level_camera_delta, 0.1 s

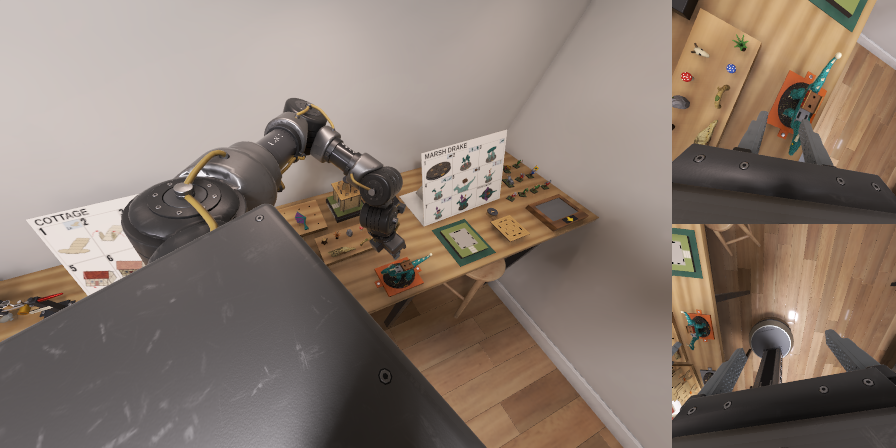R 535 312 5, 0 100 0, 64 0 -77, 110. L 172 618 367, 33 94 11, 56 -10 -82, 44. Base. Head 50 53. Camera 760, 0 80 61, 100 0 0

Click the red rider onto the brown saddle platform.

R499500501500500500500 L443494538483462506500 B500500500
